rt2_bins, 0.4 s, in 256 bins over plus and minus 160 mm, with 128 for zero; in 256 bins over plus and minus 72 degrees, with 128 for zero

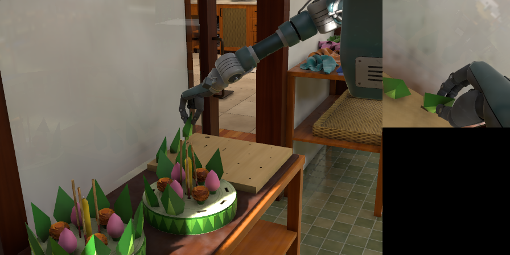R 658 -302 114, 16 0 -99, 99 -1 16, 7, tips 15 36 125, 24 58 125, 7 57 125, -10 40 63, -21 39 57. Base. Camera -67 937 601, 47 -81 -34, -87 -49 -4

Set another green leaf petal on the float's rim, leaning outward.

0 106 162 186 128 129 121 255 128 128 128 128 128 128 128 128 128 128 129 128 128 129 127 128 128 128
